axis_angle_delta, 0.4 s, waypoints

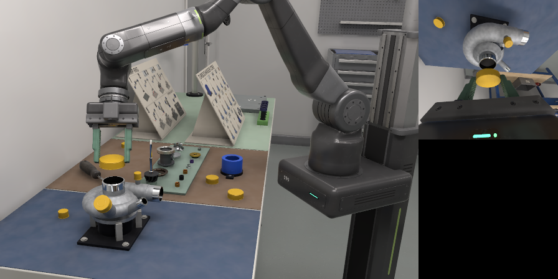R 706 4 182, 17 47 -87, -94 35 0, 54. Camera 890 879 507, -41 -86 -30, -90 43 2

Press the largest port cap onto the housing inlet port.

position: -0.1 0.0 -2.1; rotation: -0.78 0.61 0.13 0.3; gripper: 4.4
